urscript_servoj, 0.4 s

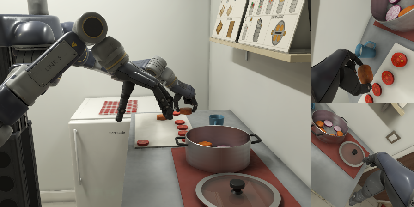R joints 94 76 -53 124 88 -92 14, 358 -332 271, 0 0 -100, 99 17 0, 96, tips 15 -12 123, 21 106 124, 4 106 125, -13 107 122, -28 104 102. L joints 46 68 -86 104 28 -84 33, 541 217 126, 9 41 -91, -97 22 0, 33, tips 15 -12 124, 15 -77 125, 6 -44 67, -10 -41 60, -21 -40 54. Torso joints 654. Base. Camera 358 -1072 490, 4 97 -25, 100 -5 -2
servoj([1.6372, 1.3336, -0.9316, 2.1567, 1.5356, -1.6066, 0.2517]) # right
rq_move(0) # right
set_thumb([0.015, -0.012, 0.123]) # right
set_index([0.021, 0.106, 0.124]) # right
set_middle([0.004, 0.106, 0.125]) # right
set_ring([-0.013, 0.107, 0.122]) # right
set_little([-0.028, 0.104, 0.102]) # right
servoj([0.7995, 1.1923, -1.4948, 1.8075, 0.4963, -1.4701, 0.5705]) # left
rq_move(168) # left
set_thumb([0.015, -0.012, 0.124]) # left
set_index([0.015, -0.077, 0.125]) # left
set_middle([0.006, -0.044, 0.067]) # left
set_ring([-0.010, -0.041, 0.060]) # left
set_little([-0.021, -0.040, 0.054]) # left
set_torso([0.654])
set_base([0.000, 0.000, 0.0000])

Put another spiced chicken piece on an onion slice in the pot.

servoj([1.6374, 1.3343, -0.9299, 2.1563, 1.5376, -1.6075, 0.2520]) # right
servoj([0.5090, 1.2422, -1.4264, 1.6336, 0.5382, -1.4531, 0.5525]) # left
rq_move(207) # left
set_thumb([0.015, -0.018, 0.124]) # left
set_index([0.016, -0.072, 0.124]) # left
set_base([0.000, 0.000, -0.0001])
